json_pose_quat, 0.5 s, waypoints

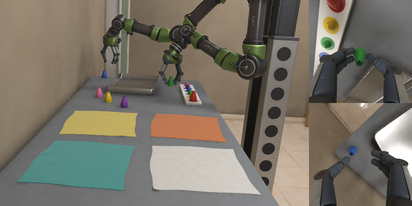R 717 -335 108, 0 1 -100, -82 58 1, 50, tips 0 -34 145, 12 33 146, -12 33 146. L 377 49 83, 0 0 -100, 95 32 0, 26, tips 0 22 145, 12 -21 146, -12 -21 147. Base. Camera 490 1510 397, -3 -96 -28, -100 1 5
{"right": {"position": [0.717, -0.335, 0.108], "rotation": [0.000, -0.459, 0.889, 0.003], "gripper": 0.050, "thumb": [0.000, -0.034, 0.145], "index": [0.012, 0.033, 0.146], "middle": [-0.012, 0.033, 0.146]}, "left": {"position": [0.377, 0.049, 0.083], "rotation": [0.002, 0.582, 0.813, 0.000], "gripper": 0.026, "thumb": [0.000, 0.022, 0.145], "index": [0.012, -0.021, 0.146], "middle": [-0.012, -0.021, 0.147]}, "base": [0.000, 0.000, 0.000]}

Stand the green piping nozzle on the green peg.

{"right": {"index": [0.012, 0.032, 0.147], "middle": [-0.012, 0.032, 0.147]}, "left": {"position": [0.298, 0.021, 0.082], "rotation": [0.001, 0.610, 0.792, 0.000], "gripper": 0.011, "thumb": [0.000, 0.019, 0.144], "middle": [-0.012, -0.019, 0.146]}}
